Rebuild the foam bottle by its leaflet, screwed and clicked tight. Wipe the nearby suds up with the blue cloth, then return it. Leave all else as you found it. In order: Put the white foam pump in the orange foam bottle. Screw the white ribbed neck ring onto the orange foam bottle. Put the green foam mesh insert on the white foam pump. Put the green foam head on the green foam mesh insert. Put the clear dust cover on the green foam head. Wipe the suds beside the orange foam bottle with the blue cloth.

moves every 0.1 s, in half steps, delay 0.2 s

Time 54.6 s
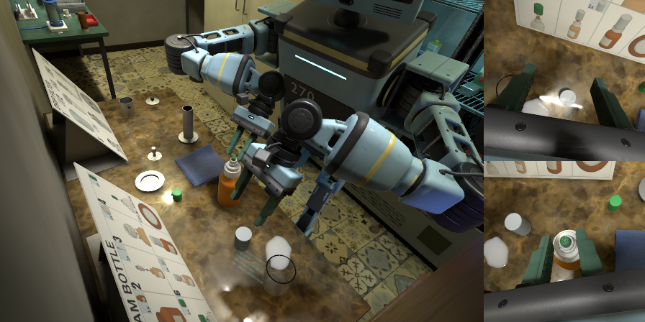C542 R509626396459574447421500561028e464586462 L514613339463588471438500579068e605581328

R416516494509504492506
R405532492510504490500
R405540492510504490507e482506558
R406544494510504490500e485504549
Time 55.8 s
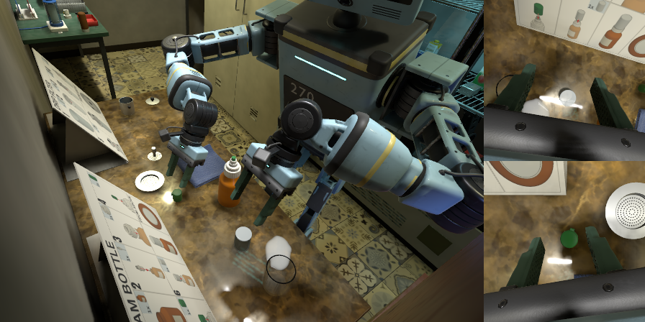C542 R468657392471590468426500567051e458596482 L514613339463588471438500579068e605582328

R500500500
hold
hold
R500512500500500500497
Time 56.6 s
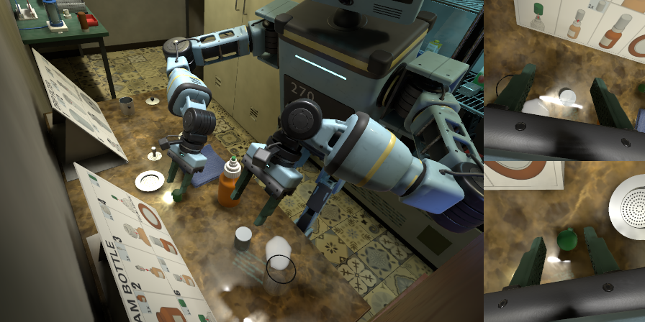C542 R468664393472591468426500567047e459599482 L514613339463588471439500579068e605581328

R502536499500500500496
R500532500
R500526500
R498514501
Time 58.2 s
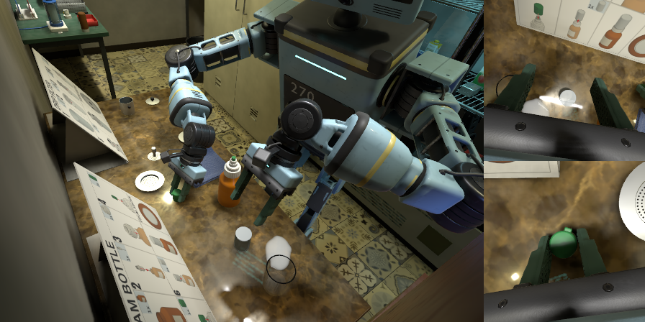C542 R468673392472591468426500567031e461604481 L514613339463588471438500579068e605581328

R500500500500500500494
hold
hold
R502480499
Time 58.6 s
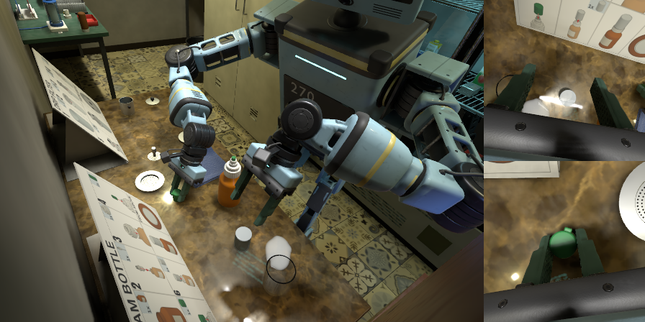C542 R468673392472591468426500567028e461604481 L514613339463588471438500579068e605581328

R503458501
R506434498e489462498
R513418498502498499500
R519406497502496499500
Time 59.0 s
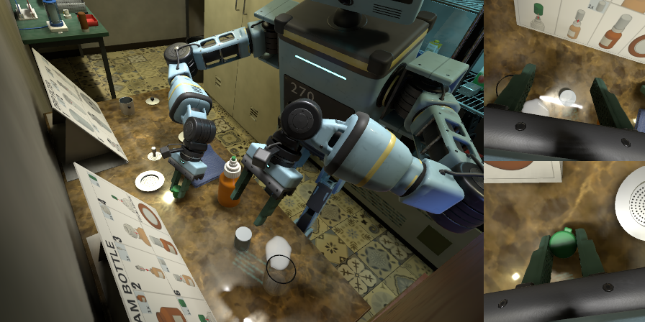C542 R469665392471590468426500567028e459599481 L514614339463588471439500579068e605582328

R524402496500496500500
R527402496500496500500
R530404494500496500500e499450484
R545414491500496500500e503452472
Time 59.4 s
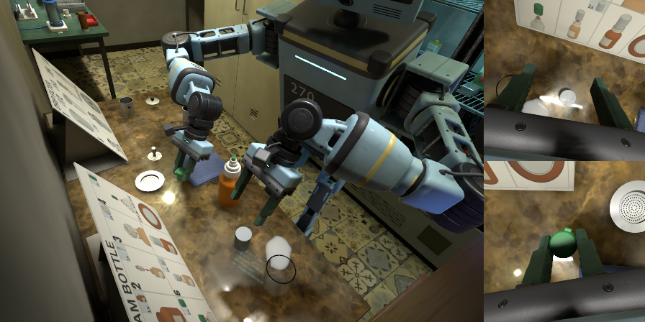C542 R474643392473591467424500565028e457590480 L514613339463588471439500579068e605582328

R563424489502496499500
R574442488502496499500
R578454486500496500500
R564470491
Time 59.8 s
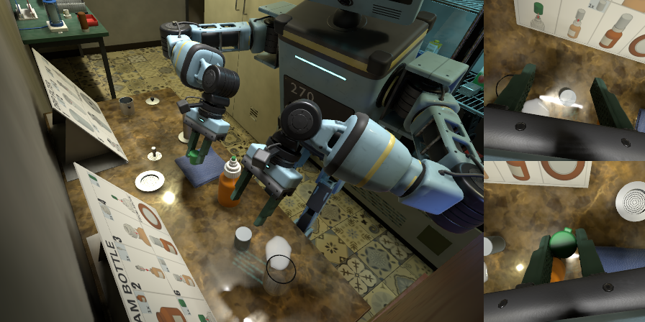C542 R488625389474591467422500562028e459581473 L514613339463588471438500579068e605582328

R542480494500498500500
R519490497
hold
hold
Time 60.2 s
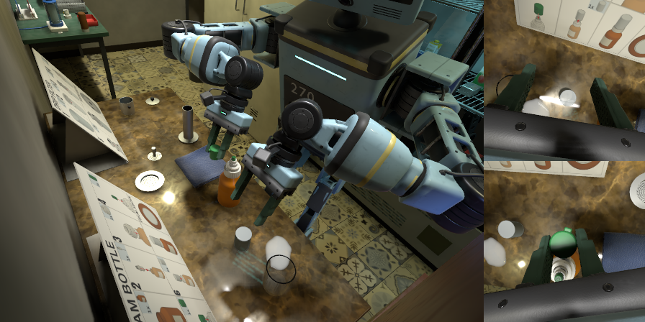C542 R496621388474591467421500561028e461578466 L514613339463588471438500579068e605582328

R516502509
R531504517
R545508523
R550510527
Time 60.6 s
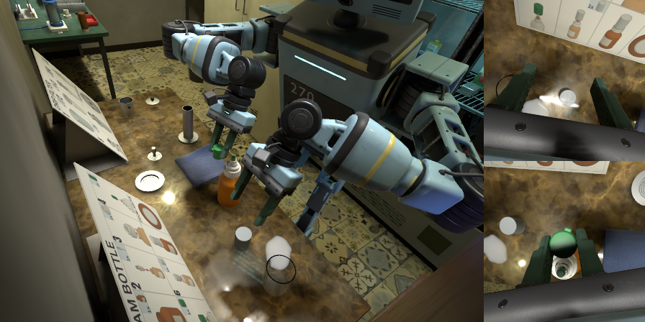C542 R499622390474591466421500561028e462579465 L514613339463588471439500579068e605582328

R542512522
R527516515
R513522508e504504495
R504524502
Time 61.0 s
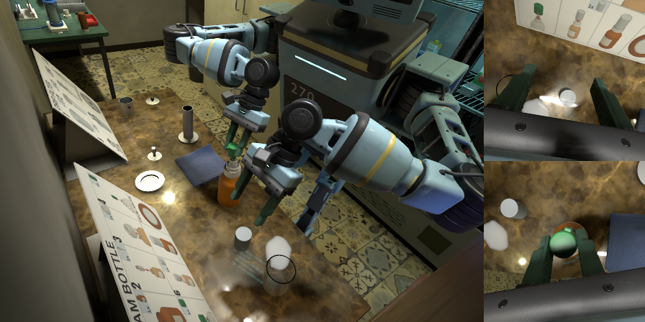C542 R508624395474590466421500561028e463581463 L514613339463588471438500579068e605582328

R500522500
R500520500
R500516500
R500516500
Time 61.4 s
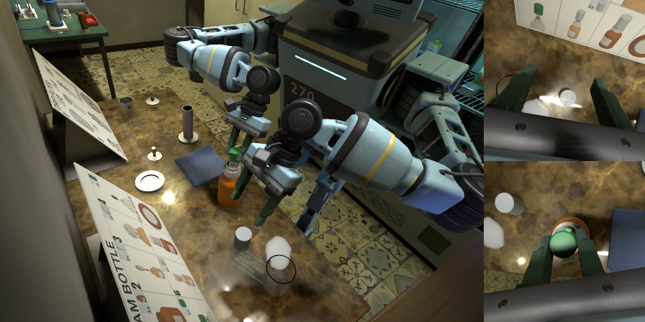C542 R509629395474591466421500561028e463582463 L514614339463588471438500579068e605582328

R500518500
R500520500
R500520500
R500520500
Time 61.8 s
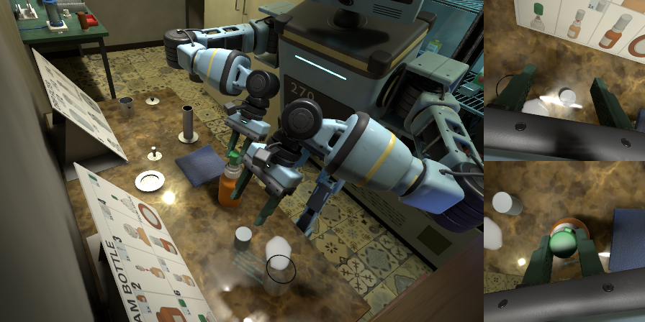C542 R509632395474590466421500561028e463584463 L514613339463588471438500579068e605582328

R500514500
hold
hold
R497496499
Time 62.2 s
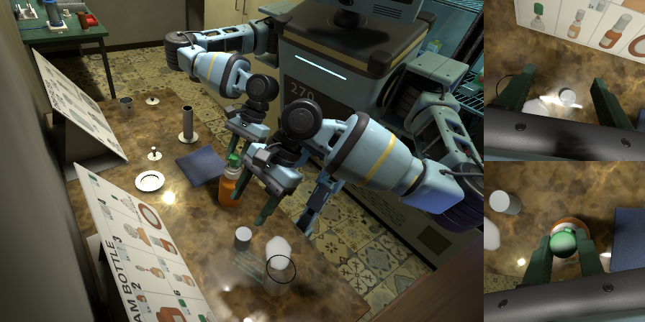C542 R509634395474590466421500561028e463585463 L514613339463588471438500579068e605582328

R497486499
R499476498
R500476500
R501486502
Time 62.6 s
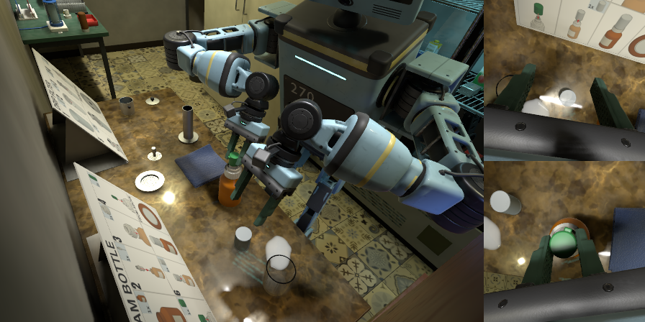C542 R509631395474591466421500561028e463584463 L514613339463588471438500579068e605582328

hold
R500498500
hold
hold
